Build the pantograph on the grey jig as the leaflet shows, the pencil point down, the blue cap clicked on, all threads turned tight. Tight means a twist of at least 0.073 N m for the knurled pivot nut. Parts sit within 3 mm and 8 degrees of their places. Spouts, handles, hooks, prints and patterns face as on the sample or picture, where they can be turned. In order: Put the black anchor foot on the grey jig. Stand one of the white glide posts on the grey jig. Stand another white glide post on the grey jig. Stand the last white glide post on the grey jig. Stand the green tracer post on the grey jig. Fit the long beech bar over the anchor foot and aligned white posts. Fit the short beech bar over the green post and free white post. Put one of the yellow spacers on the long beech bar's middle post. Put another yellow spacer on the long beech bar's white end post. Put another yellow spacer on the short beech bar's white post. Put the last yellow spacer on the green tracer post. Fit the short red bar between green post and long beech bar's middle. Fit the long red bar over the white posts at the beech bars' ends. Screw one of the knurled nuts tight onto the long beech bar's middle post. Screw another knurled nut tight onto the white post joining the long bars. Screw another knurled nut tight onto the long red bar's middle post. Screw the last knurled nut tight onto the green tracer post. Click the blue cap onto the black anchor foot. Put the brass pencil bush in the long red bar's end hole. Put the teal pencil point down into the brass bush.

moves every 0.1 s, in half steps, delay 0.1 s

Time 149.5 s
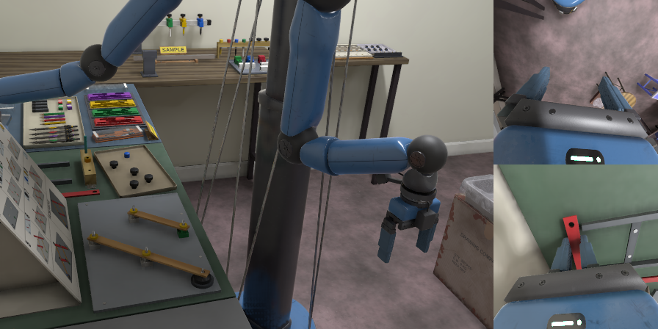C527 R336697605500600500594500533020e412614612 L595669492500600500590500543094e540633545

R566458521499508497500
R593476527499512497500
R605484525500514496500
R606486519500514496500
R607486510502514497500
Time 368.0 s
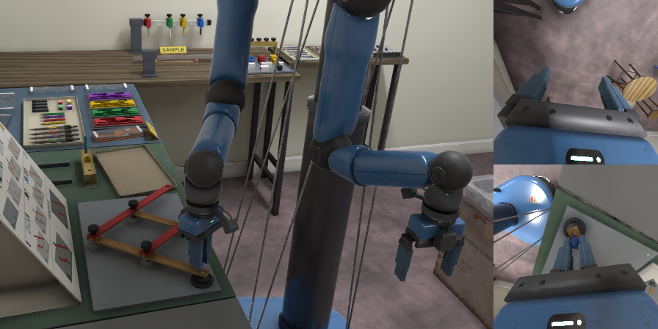C527 R488688499500600500442500418016e497621577 L601669475500600500597500524094e558633539

R508506496
R503510499
R500510500
R499510502
hold
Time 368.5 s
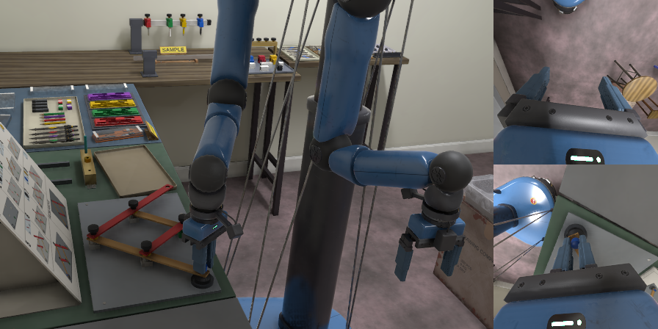C527 R490690497500600500443500418016e497620576 L601669475500600500597500524094e558633539

R500502500
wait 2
R500508500
R500514500
R499520502
R499526502
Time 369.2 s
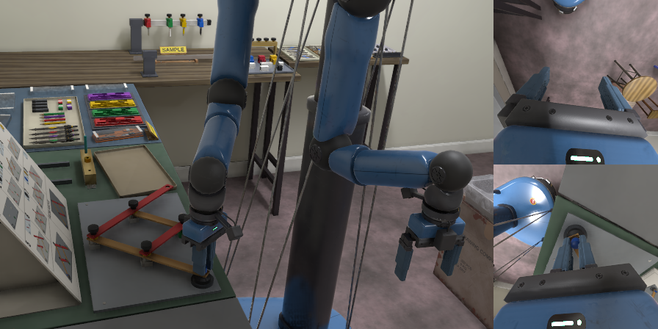C527 R490691497500600500442500418016e497619575 L601669475500600500597500524094e558633539

hold
R499524502
hold
hold
R499510504
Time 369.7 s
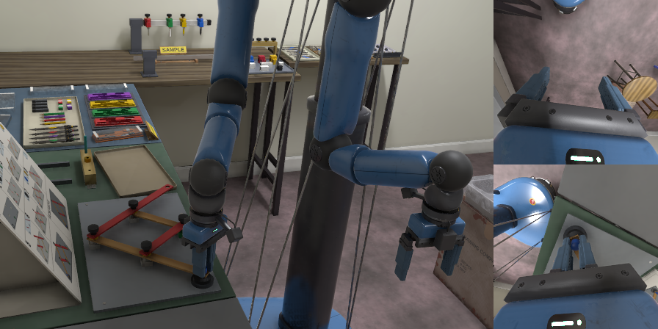C527 R490692497500600500442500418017e497619575 L601669475500600500597500524094e558633539

R499502504
R499500502
hold
hold
hold
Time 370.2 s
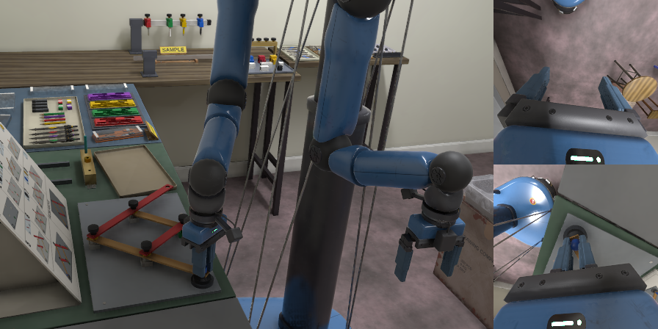C527 R490692497500600500442500418016e497620576 L601669475500600500597500524094e558633539

R499500502500500500510
R500500500500500500509
hold
hold
hold
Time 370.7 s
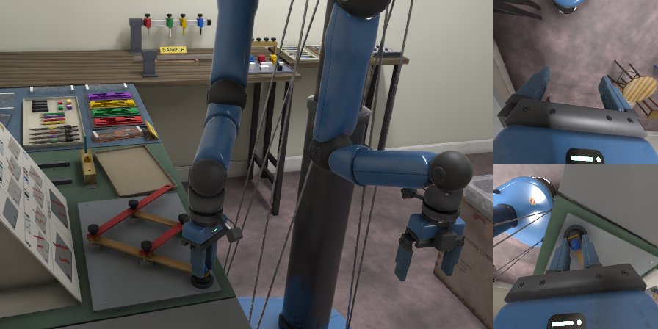C527 R490692497500600500442500418026e497620576 L601669475500600500597500524094e558633539

hold
R500494500
R500482500
R499476502
R499474502
R500480500
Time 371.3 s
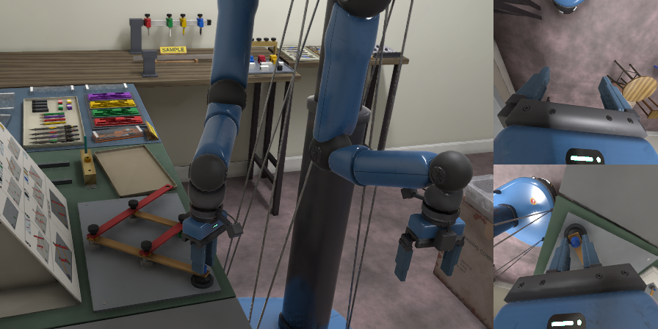C527 R490689497500600500443500418025e497620576 L601669475500600500597500524094e558633539

R500490500
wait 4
R500500500500500500475
hold
hold
hold
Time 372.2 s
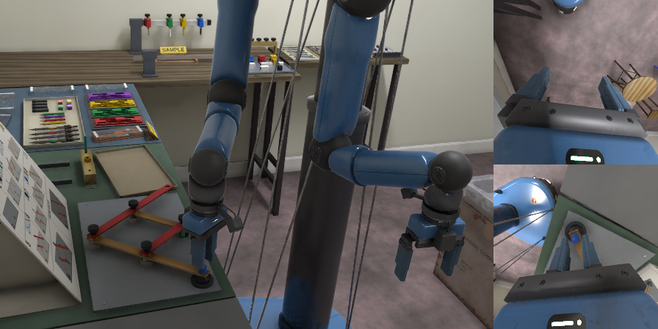C527 R490686497500600500442500418025e497620577 L601669475500600500597500524094e558633539

hold
hold
R500502500
R500506500
R500506500
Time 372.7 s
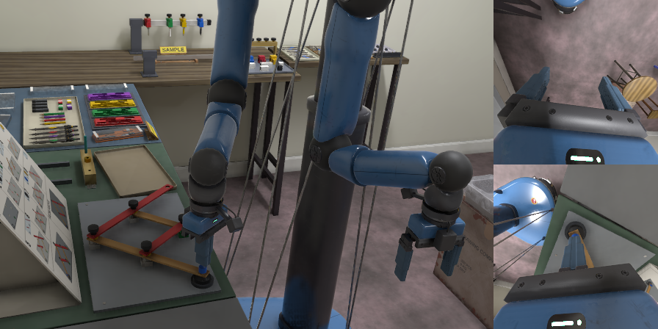C527 R490686497500600500442500418000e497620577 L601669475500600500597500524094e558633539

hold
hold
hold
R499504502
R499510502
R500512500
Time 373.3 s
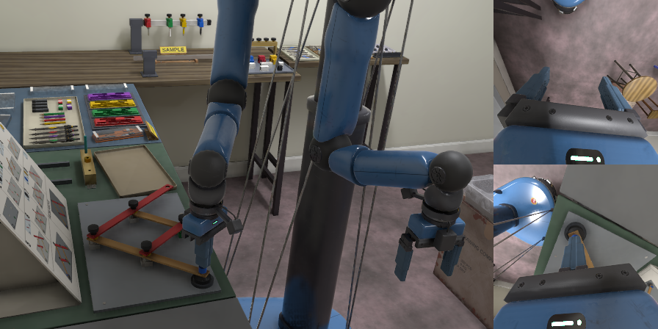C527 R490687497500600500443500418000e497620576 L601669475500600500597500524094e558633539

R500516500
R500522500
R499526502
hold
hold
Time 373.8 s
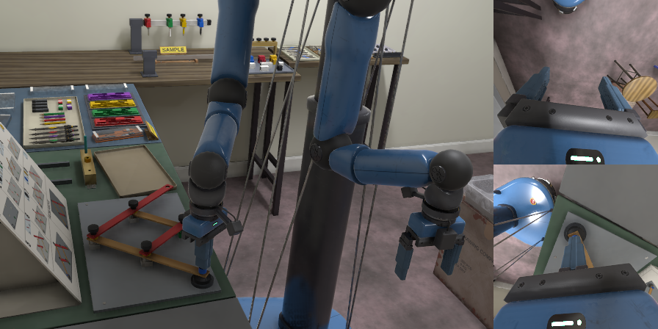C527 R490688497499600499442499418000e497620576 L601669476500600500597500524094e558633539

R499530502
R501534503
hold
R499534502501500498500
hold
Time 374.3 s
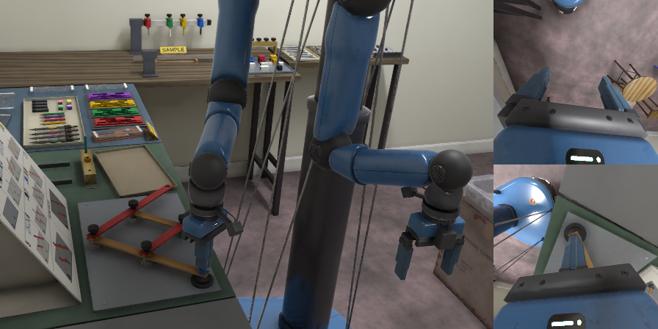C527 R490688497499600499442499418000e497619575 L601669476500600500597500524094e558633539

hold
R499522502
R501512503
R501502503
R499494502
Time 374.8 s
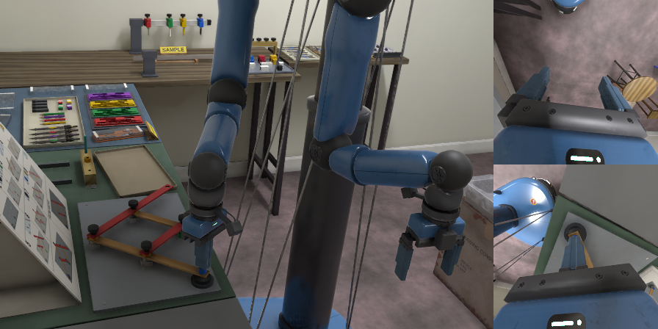C527 R490688497500600500442500418000e497620576 L601669475500600500597500524094e558633539

R500492500
hold
R501498503
hold
R500500500500500500532
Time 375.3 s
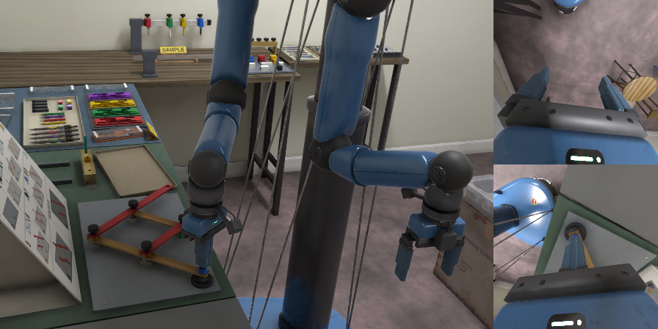C527 R490687497500600500442500418000e497620577 L601669475500600500597500524094e558633539

hold
hold
hold
hold
hold
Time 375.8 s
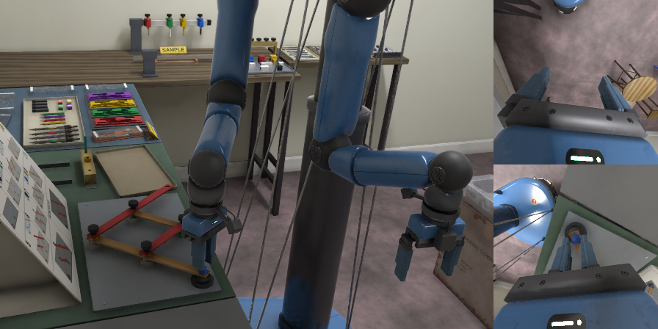C527 R490687497500600500442500418028e497620577 L601669475500600500597500524094e558633539

hold
R496492505
R490482512
R475482532
R462486553
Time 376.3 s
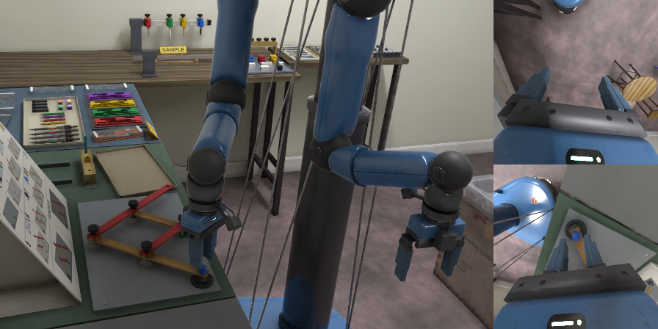C527 R489685499500600500442500418032e497621578 L601669475500600500597500524094e558633539

R450492570
R441498580
R438500583
R438500583
R438500583
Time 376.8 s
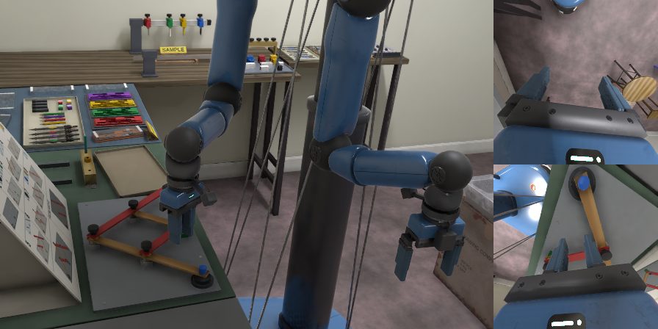C527 R475683518500600499442500418032e494629595 L601669475500600500597500524094e558633539

R438500583502502501500
R438500583
R438500583
R438500583
R438500583
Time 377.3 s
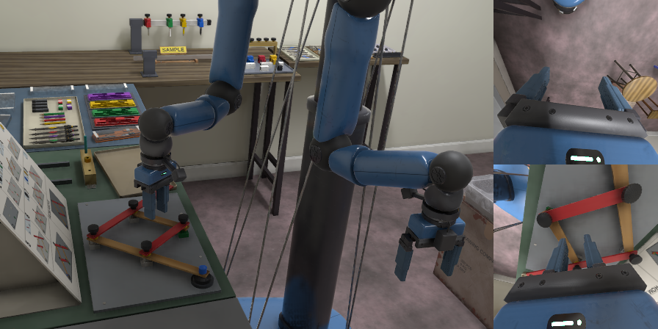C527 R457683541501600500442500419032e495632611 L601669475500600500597500524094e558633539

R438500583
R436500582
R436500582
R438500583
R438500583
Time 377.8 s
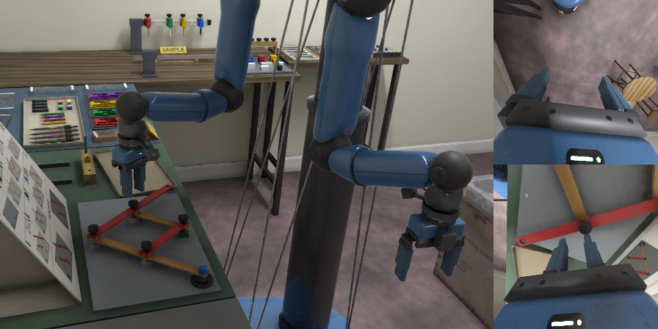C527 R440683564501600499442500419032e497633619 L601669475500600500597500524094e558633539

R436500582502502501500
R436500582
R436500582
R436500582
R436498582
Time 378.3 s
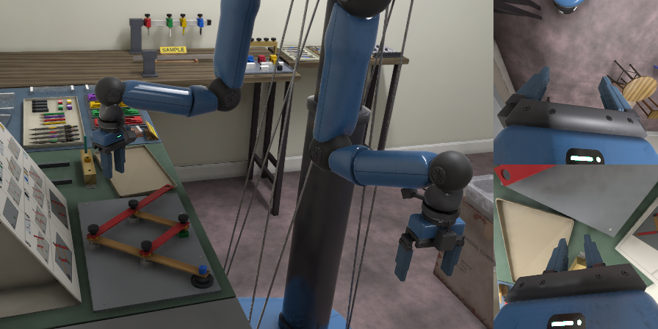C527 R423683588501600500441500419032e495633620 L601669475500600500597500524094e558633539

R435498584
R434500582
R438500577
R444500570
R457504556
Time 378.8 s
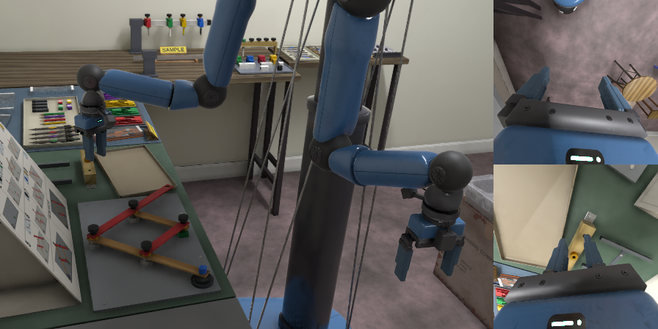C527 R405683611501600500441500419032e484632621 L601669475500600500597500524094e558633539

R471508537
R484508518
R494504506
R499502502
hold
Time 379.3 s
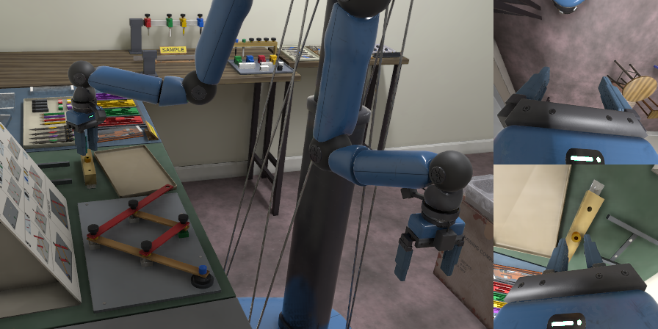C527 R398684620500600500441500419032e478630623 L601669475500600500597500524094e558633539

hold
R500506500
R500514500
R500522500
R500526500
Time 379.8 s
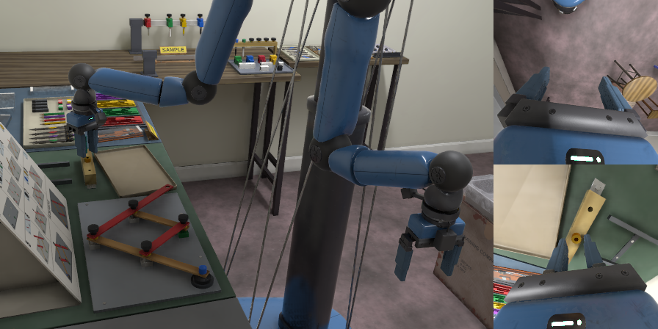C527 R398687620500600500441500419032e478630622 L601669475500600500597500524094e558633539

R500524500
R500516500
R498508499
hold
hold
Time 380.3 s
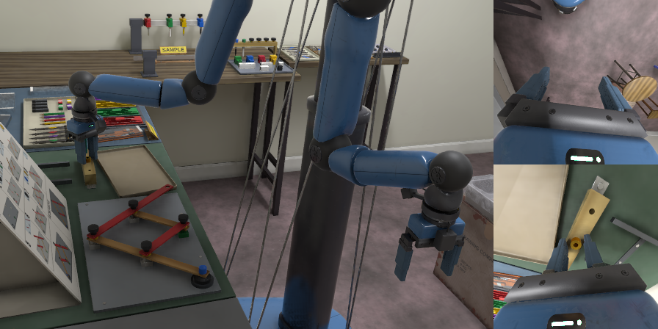C527 R398692620500600500441500419032e478630622 L601669475500600500597500524094e558633539

hold
R502498501500500500483
hold
R500500500
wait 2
R500500500500500500494
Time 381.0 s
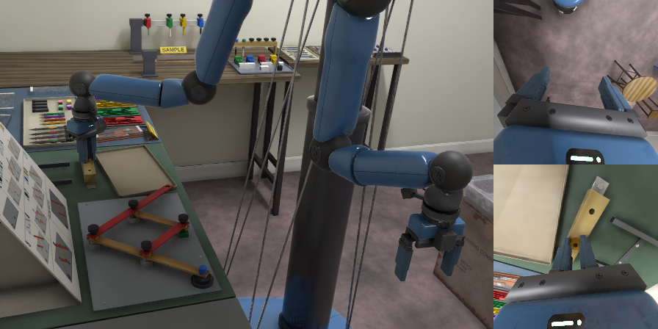C527 R398691620500600500441500419019e478630622 L601669475500600500597500524094e558633539

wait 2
R500494500
R500486500
R507472498
R518456491499500502500
R536460478500502506500
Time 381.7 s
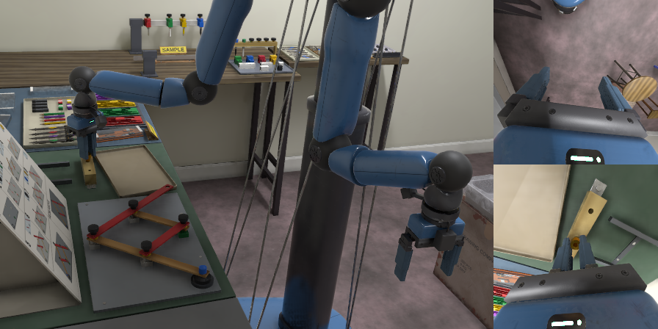C527 R399687619500600500441500419017e478630622 L601669475500600500597500524094e558633539

R560476463503502511500
R578490454503500509500
R583494451504500508500
R582496453505500504500
R582498455506500500500
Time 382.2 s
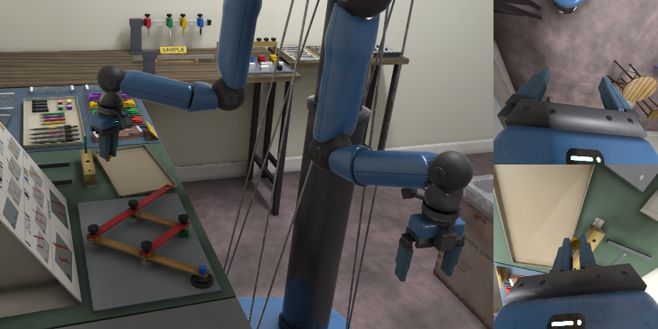C527 R418682608491600503440498420017e498633623 L601669475500600500597500524094e558633539

R582498453506500496500
R584498453507502492500
R586498454508502488500
R589496453509500484500
R584498455510500482500
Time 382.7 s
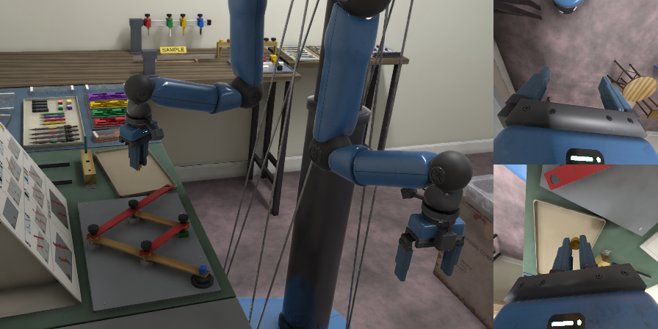C527 R441681595498599511440508420017e511633628 L601669475500600500597500524094e558633539

R575504461509500480500
R558512470507500483500
R533520481503500490500
R515520492502500494500
R505512497
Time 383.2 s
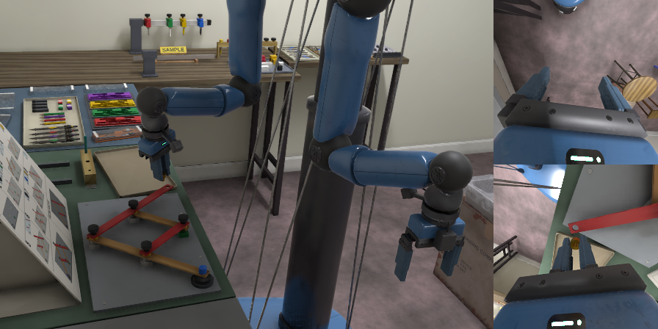C527 R457684587510598518442520421017e510633631 L601669475500600500597500524094e558633539

R501504498
hold
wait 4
R511502493
R521506488
R518510491
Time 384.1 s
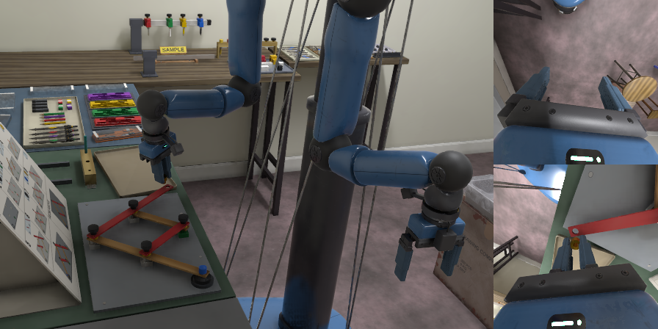C527 R458685586511598518442521421017e509633631 L601669475500600500597500524094e558633539

R508510496
R499506497498500499500
R496504494497500501500
R497504497492500504500
R499506502487500508500
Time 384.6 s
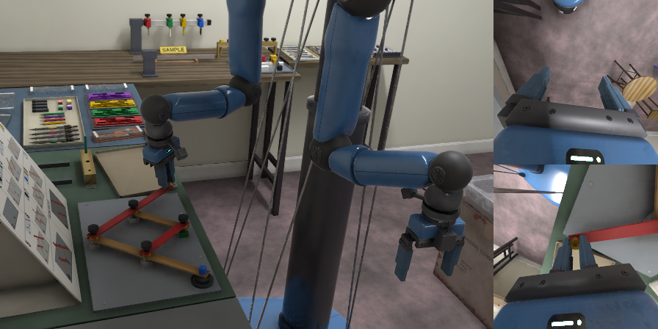C527 R460687584510598518442520421017e509633632 L601669475500600500597500524094e558633539

R501510504479500514500
R502512507474500517500
R501506504482500511500
hold
hold
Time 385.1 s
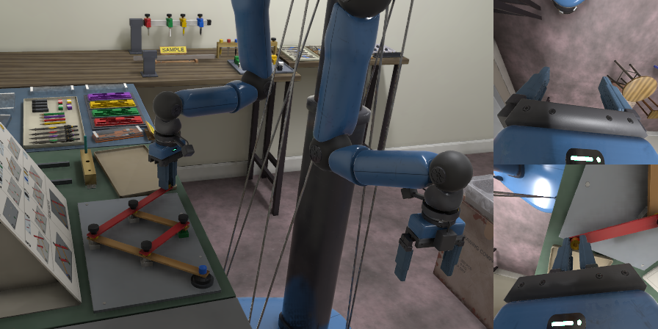C527 R460689585500600500441500419017e519630639 L601669475500600500597500524094e558633539

hold
hold
hold
R502500501500500500510
R502500501500500500509
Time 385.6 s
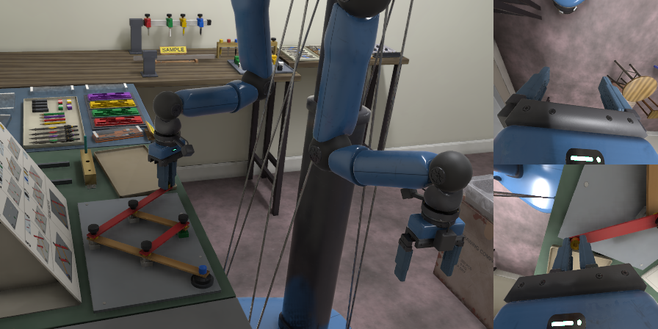C527 R460689585500600500441500419017e519630639 L601669475500600500597500524094e558633539

R500500500
hold
R500498500
R500490500
R497478501
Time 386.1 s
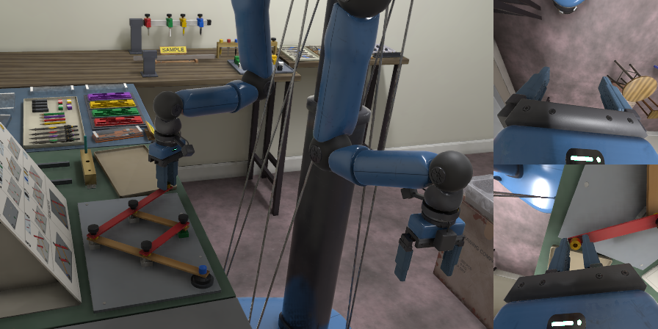C527 R460689585500600500441500419026e519630639 L601669475500600500597500524094e558633539

R486464510
R472456521500502500500
R450468537
R429484551501502498500
R421490557501504498500
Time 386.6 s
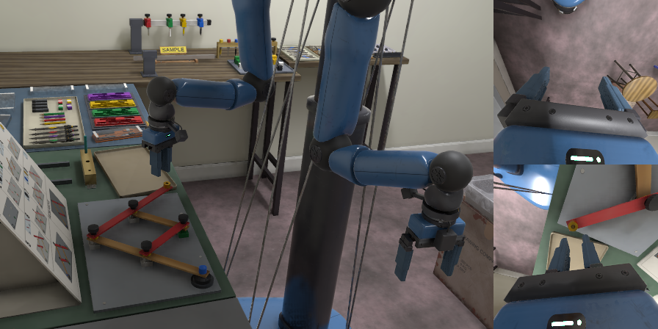C527 R454681590500600500440500420026e519631635 L601669475500600500597500524094e558633539

R420492558
R420492558502502501500
R420492558502504501500
R420492560
R418492560501502503500
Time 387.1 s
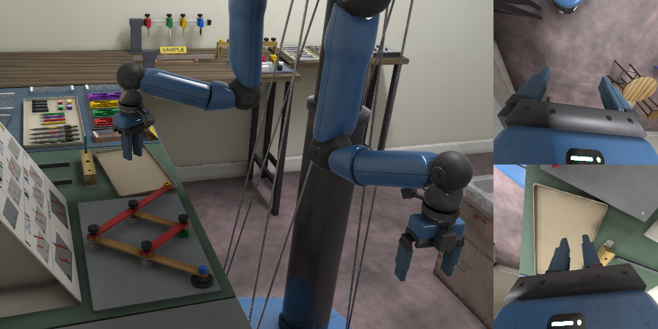C527 R432678606501600499438500422026e508633625 L601669475500600500597500524094e558633539

R418492558502504501500
R420492558
R420492558502502501500
R421492557
R427492552499504502500
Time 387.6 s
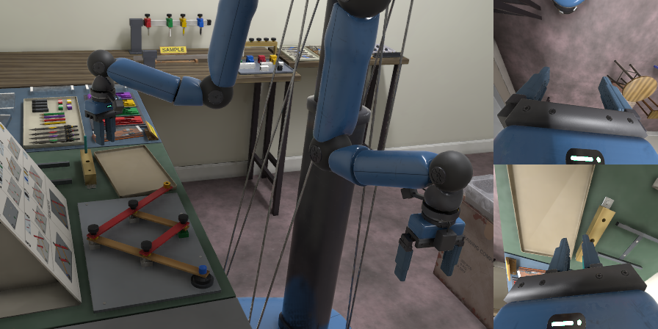C527 R409676622501600500436500423026e487632623 L601669475500600500597500524094e558633539

R435494546
R451500535
R469506524502502501500
R486506512
R495504503
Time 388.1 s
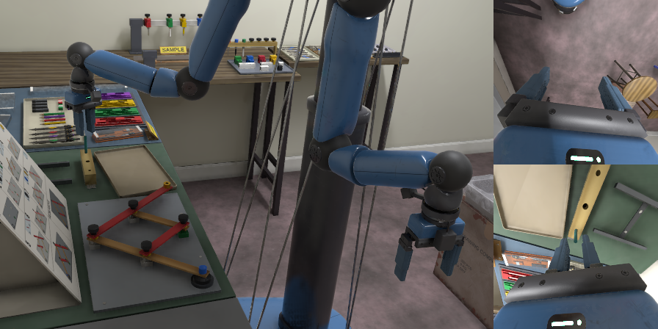C527 R393676634500600500434500425026e472628626 L601669475500600500597500524094e558633539

hold
hold
hold
R503510499500500500493
R503522499
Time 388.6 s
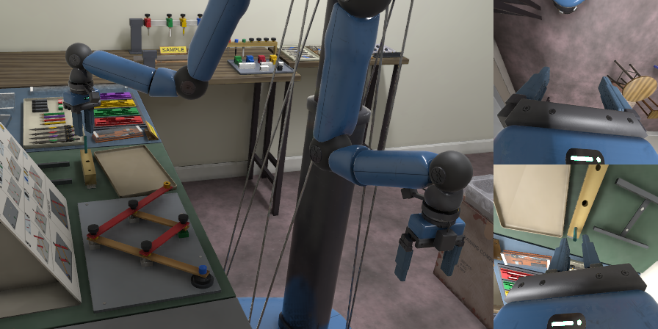C527 R393676634500600500434500425026e472628626 L601669475500600500597500524094e558633539

R503530499
R503534499
R502530501
R500524500
R500514500
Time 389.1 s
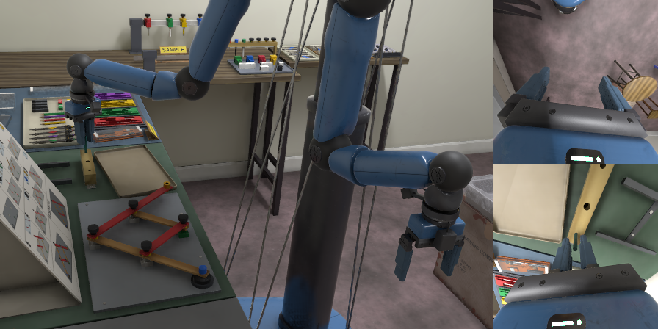C527 R393684634500600500434500425019e473629626 L601669475500600500597500524094e558633539

hold
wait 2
R500498500500500500481 L500500500500500500460
L500500500500500500460
L500500500500500500460
R500500500
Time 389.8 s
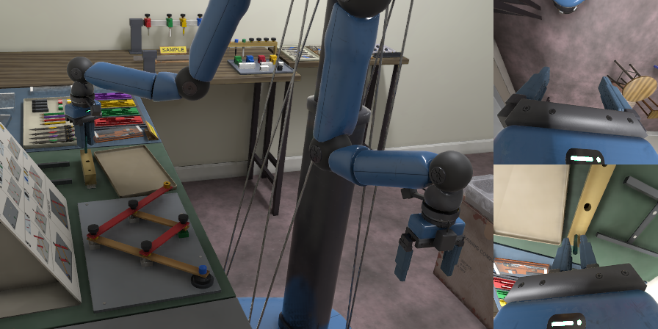C527 R393686634500600500434500425019e473629626 L601669475500600500597500524094e558633539

L500500500500500500460
L500500500500500500460
L500498500500500500460
L500498500500500500460
L500500500500500500461
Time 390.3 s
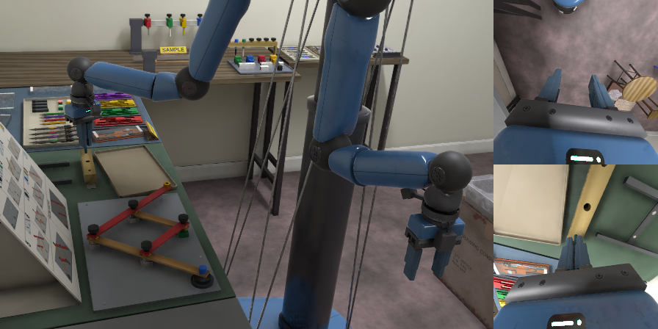C527 R393686634500600500434500425006e473629626 L601669475500600500597500524046e558633539

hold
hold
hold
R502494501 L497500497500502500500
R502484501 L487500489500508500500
